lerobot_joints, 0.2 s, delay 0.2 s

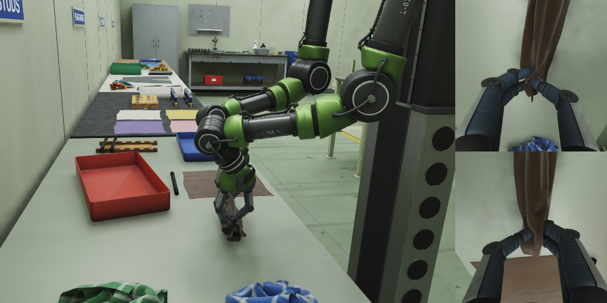R joints -15 -3 80 15 -112 17, 357 -109 861, 5 8 -100, 100 -4 5, 0, tips 0 -4 142, 12 7 145, -12 7 145. L joints -23 5 72 17 -111 19, 389 52 865, 5 -9 -100, -100 5 -5, 0, tips 0 3 142, 12 -8 145, -12 -9 145. Torso joints 832. Base. Camera 609 937 1316, -21 -93 -29, -98 21 4
{"right_j1.pos": -15.4, "right_j2.pos": -2.7, "right_j3.pos": 80.4, "right_j4.pos": 15.1, "right_j5.pos": -111.9, "right_j6.pos": 17.1, "right_grip.pos": 0, "right_thumb_x.pos": 0.0, "right_thumb_y.pos": -4.2, "right_thumb_z.pos": 141.7, "right_index_x.pos": 11.5, "right_index_y.pos": 6.7, "right_index_z.pos": 144.8, "right_middle_x.pos": -11.5, "right_middle_y.pos": 6.7, "right_middle_z.pos": 144.7, "left_j1.pos": -22.6, "left_j2.pos": 5.3, "left_j3.pos": 71.9, "left_j4.pos": 16.5, "left_j5.pos": -110.8, "left_j6.pos": 19.1, "left_grip.pos": 0, "left_thumb_x.pos": 0.0, "left_thumb_y.pos": 2.7, "left_thumb_z.pos": 141.9, "left_index_x.pos": 11.5, "left_index_y.pos": -8.3, "left_index_z.pos": 145.0, "left_middle_x.pos": -11.5, "left_middle_y.pos": -8.6, "left_middle_z.pos": 145.4, "t1.pos": 831.7, "forward.pos": 0.0, "left.pos": 0.0, "turn_left.pos": 0.0}

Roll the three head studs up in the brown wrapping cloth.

{"right_j1.pos": -15.7, "right_j2.pos": -2.7, "right_j3.pos": 78.6, "right_j4.pos": 15.6, "right_j5.pos": -111.1, "right_j6.pos": 16.6, "right_grip.pos": 0, "right_thumb_x.pos": 0.0, "right_thumb_y.pos": 8.6, "right_thumb_z.pos": 135.3, "right_index_x.pos": 11.5, "right_index_y.pos": -6.1, "right_index_z.pos": 138.8, "right_middle_x.pos": -11.5, "right_middle_y.pos": -6.1, "right_middle_z.pos": 138.8, "left_j1.pos": -22.0, "left_j2.pos": 5.5, "left_j3.pos": 70.1, "left_j4.pos": 16.8, "left_j5.pos": -110.0, "left_j6.pos": 18.8, "left_grip.pos": 0, "left_thumb_x.pos": 0.0, "left_thumb_y.pos": -10.9, "left_thumb_z.pos": 134.7, "left_index_x.pos": 11.5, "left_index_y.pos": 4.3, "left_index_z.pos": 139.3, "left_middle_x.pos": -11.5, "left_middle_y.pos": 4.7, "left_middle_z.pos": 139.1, "t1.pos": 831.7, "forward.pos": 0.0, "left.pos": 0.2, "turn_left.pos": 0.0}
